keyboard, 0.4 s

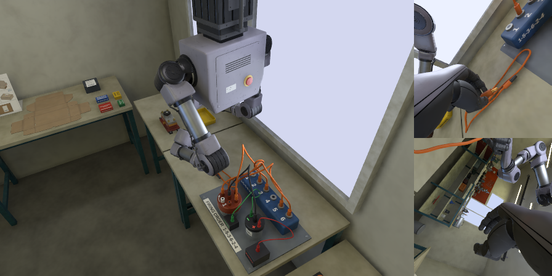R -203 901 1386, -99 8 10, -11 -12 -99, 30, tips 15 24 124, 22 69 125, 5 69 125, -11 40 66, -27 37 59. L -84 1032 1088, -13 97 20, -90 -3 -44, 8, tips 15 -45 123, 22 -68 125, 5 -67 124, -12 -43 56, -28 -40 50. Base. Camera 1983, -4 64 77, 100 6 0

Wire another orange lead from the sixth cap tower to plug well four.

R> d53 f57 s43 k5 e3 j1 L> a30 r58 w38 i11 e4 j8 x8 thumb 0 -1 -1 index 0 1 0
